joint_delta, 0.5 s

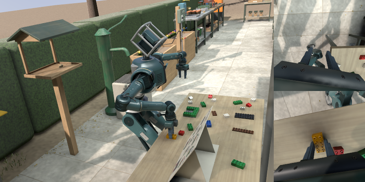R joints 101 101 -123 132 -107 74 40, 261 -391 21, 1 0 -100, 11 99 0, 31. L joints 114 114 -106 135 -92 102 -92, 232 426 133, -1 0 -100, 91 -42 -1, 45. Torso joints 297. Base. Camera 538 -1749 917, -31 87 -38, 95 29 -10

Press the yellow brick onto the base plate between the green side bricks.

R521490561532552566491469 L500499499499500499500500 B500500500
